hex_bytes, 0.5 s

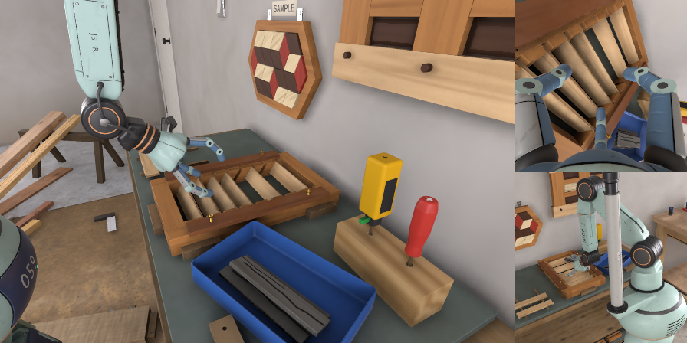R -118 330 611, 67 66 34, 68 -37 -63, 89, tips 0 -55 147, 39 23 148, -49 28 146. Base. Camera 1207, 0 47 88, 100 0 0

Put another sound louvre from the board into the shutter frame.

9DF4C476EB9C5AD9DF6728008188007F37FF8048157F5800800800800
